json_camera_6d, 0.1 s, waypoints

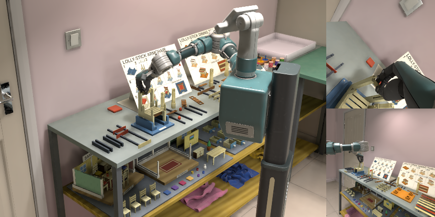R -85 -78 2171, 5 77 64, -76 -38 52, 0, tips 14 42 124, 24 54 125, 5 53 125, -10 43 56, -22 41 51. Base. Camera 1037, 1 -90 -43
{"arm": {"position": [-0.085, -0.078, 2.171], "rotation": [-0.644, 0.512, -0.569, -0.764, -0.384, 0.519], "gripper": 0.000, "thumb": [0.014, 0.042, 0.124], "index": [0.024, 0.054, 0.125], "middle": [0.005, 0.053, 0.125], "ring": [-0.010, 0.043, 0.056], "little": [-0.022, 0.041, 0.051]}, "base": [0.000, 0.000, 0.000]}

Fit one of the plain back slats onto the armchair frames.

{"arm": {"position": [-0.086, -0.044, 2.187], "rotation": [-0.648, 0.510, -0.566, -0.761, -0.404, 0.507], "gripper": 0.000, "thumb": [0.016, 0.057, 0.118], "index": [0.023, 0.048, 0.123], "middle": [0.006, 0.045, 0.122], "ring": [-0.010, 0.043, 0.056], "little": [-0.021, 0.041, 0.051]}, "base": [0.000, -0.001, 0.000]}
